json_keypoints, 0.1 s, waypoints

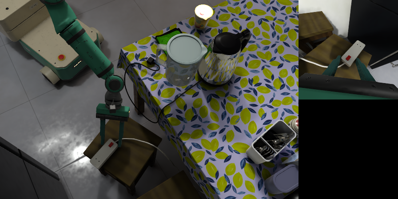R 736 -351 496, 36 -57 -74, -85 -53 0, 63. Camera 1053 -529 1622, -26 35 -90, 78 63 2
{"arm": {"points": [692.6, -282.2, 584.8, 770.8, -328.9, 496.4, 700.8, -372.8, 496.3]}}

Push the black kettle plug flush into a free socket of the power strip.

{"arm": {"points": [692.1, -282.9, 585.1, 769.3, -329.9, 496.7, 702.2, -372.9, 496.8]}}
